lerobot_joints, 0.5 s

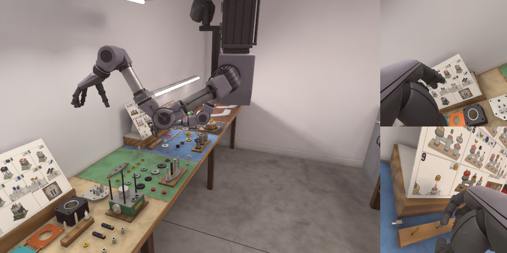R joints 18 -6 68 -39 -71 69, 551 -301 926, -1 2 -100, 50 -86 -2, 11, tips 16 28 109, 22 63 110, 5 44 75, -11 40 66, -27 38 60. L joints 56 26 96 27 -114 3, 592 424 1370, 0 0 -100, -100 0 0, 96, tips 15 12 123, 26 -105 124, 5 -106 125, -16 -106 122, -40 -102 103. Torso joints 789. Base. Camera 76 1305 1618, 12 -93 -35, -99 -13 0
{"right_j1.pos": 18.4, "right_j2.pos": -6.3, "right_j3.pos": 68.2, "right_j4.pos": -39.1, "right_j5.pos": -71.2, "right_j6.pos": 68.7, "right_grip.pos": 11, "right_thumb_x.pos": 15.9, "right_thumb_y.pos": 27.6, "right_thumb_z.pos": 108.7, "right_index_x.pos": 22.3, "right_index_y.pos": 62.7, "right_index_z.pos": 109.9, "right_middle_x.pos": 5.0, "right_middle_y.pos": 43.6, "right_middle_z.pos": 74.6, "right_ring_x.pos": -11.3, "right_ring_y.pos": 39.9, "right_ring_z.pos": 66.1, "right_little_x.pos": -27.0, "right_little_y.pos": 37.6, "right_little_z.pos": 60.1, "left_j1.pos": 56.3, "left_j2.pos": 26.5, "left_j3.pos": 95.6, "left_j4.pos": 27.4, "left_j5.pos": -114.1, "left_j6.pos": 2.6, "left_grip.pos": 100, "left_thumb_x.pos": 15.0, "left_thumb_y.pos": 12.0, "left_thumb_z.pos": 123.1, "left_index_x.pos": 25.9, "left_index_y.pos": -105.4, "left_index_z.pos": 124.4, "left_middle_x.pos": 5.0, "left_middle_y.pos": -106.2, "left_middle_z.pos": 125.3, "left_ring_x.pos": -16.1, "left_ring_y.pos": -106.3, "left_ring_z.pos": 121.7, "left_little_x.pos": -39.7, "left_little_y.pos": -102.0, "left_little_z.pos": 103.2, "t1.pos": 788.5, "forward.pos": 0.0, "left.pos": 0.0, "turn_left.pos": 0.0}

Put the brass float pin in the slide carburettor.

{"right_j1.pos": 28.6, "right_j2.pos": -7.3, "right_j3.pos": 47.5, "right_j4.pos": -44.8, "right_j5.pos": -73.1, "right_j6.pos": 90.3, "right_grip.pos": 9, "right_thumb_x.pos": 15.8, "right_thumb_y.pos": 30.4, "right_thumb_z.pos": 107.5, "right_index_x.pos": 22.3, "right_index_y.pos": 63.2, "right_index_z.pos": 109.7, "right_middle_x.pos": 5.0, "right_middle_y.pos": 43.6, "right_middle_z.pos": 75.0, "right_ring_x.pos": -11.3, "right_ring_y.pos": 39.9, "right_ring_z.pos": 66.6, "right_little_x.pos": -27.0, "right_little_y.pos": 37.6, "right_little_z.pos": 58.1, "left_j1.pos": 56.3, "left_j2.pos": 26.5, "left_j3.pos": 95.4, "left_j4.pos": 27.5, "left_j5.pos": -114.2, "left_j6.pos": 2.7, "left_grip.pos": 100, "left_thumb_x.pos": 15.0, "left_thumb_y.pos": 11.9, "left_thumb_z.pos": 123.1, "left_index_x.pos": 25.9, "left_index_y.pos": -105.4, "left_index_z.pos": 124.4, "left_middle_x.pos": 5.0, "left_middle_y.pos": -106.2, "left_middle_z.pos": 125.3, "left_ring_x.pos": -16.1, "left_ring_y.pos": -106.3, "left_ring_z.pos": 121.7, "left_little_x.pos": -39.7, "left_little_y.pos": -102.0, "left_little_z.pos": 103.2, "t1.pos": 788.6, "forward.pos": -0.1, "left.pos": -0.2, "turn_left.pos": 0.0}
